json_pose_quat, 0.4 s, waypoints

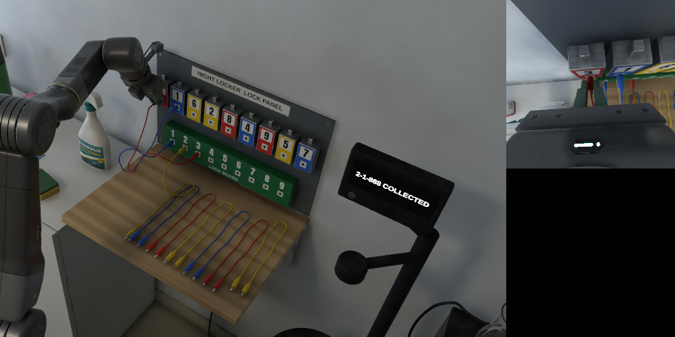R 719 -131 1075, 49 -21 -85, -40 -92 0, 10. Base. Camera -433 -445 1858, 76 1 -65, 12 -99 12
{"arm": {"position": [0.719, -0.131, 1.075], "rotation": [0.054, 0.941, -0.197, 0.270], "gripper": 0.010}, "base": [0.000, 0.000, 0.000]}

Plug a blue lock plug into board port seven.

{"arm": {"position": [0.713, -0.131, 1.079], "rotation": [0.057, 0.940, -0.198, 0.271], "gripper": 0.022}}
